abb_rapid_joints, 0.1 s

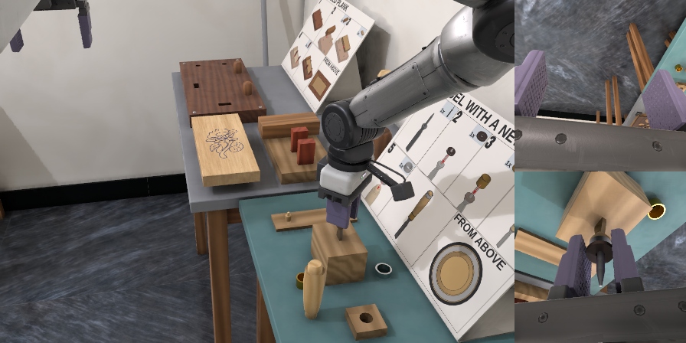R joints -10 68 -38 93 57 -48 -22, 260 -511 119, 0 0 -100, -70 71 0, 23. L joints 60 6 -75 95 61 -103 82, 443 -71 387, 0 0 -100, 0 -100 0, 94. Torso joints 625. Camera -376 -237 623, 83 -17 -53, -19 -98 0
T_ROB_R: MoveAbsJ [-9.6,68.1,-37.9,93.2,57.0,-47.6,-22.5], vmax, fine, tool0;
T_ROB_R: g_MoveTo 23.2;
T_ROB_L: MoveAbsJ [60.4,6.0,-75.1,95.0,61.0,-102.5,81.9], vmax, fine, tool0;
T_ROB_L: g_MoveTo 94.0;
Set_torso [624.8];

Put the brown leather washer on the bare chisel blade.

T_ROB_R: MoveAbsJ [-9.1,66.6,-38.3,91.4,56.5,-47.3,-23.3], vmax, fine, tool0;
T_ROB_R: g_MoveTo 0.0;
